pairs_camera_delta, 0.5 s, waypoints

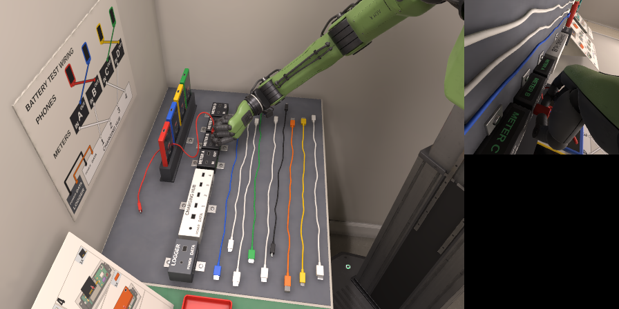R -66 -64 1136, -93 18 32, -8 75 -65, 4, tips 17 34 107, 18 60 108, 6 45 62, -10 43 55. Base. Camera 824, 0 -69 -73

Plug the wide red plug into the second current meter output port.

position x=+2 y=+1 z=+3 rotation rx=+0.0 ry=-0.1 rz=+0.1 grip=+8 thumb thumb_x=+0 thumb_y=-6 thumb_z=+0 index index_x=+0 index_y=+7 index_z=-1 middle middle_x=+0 middle_y=-1 middle_z=+3 ring ring_x=+0 ring_y=-1 ring_z=+3
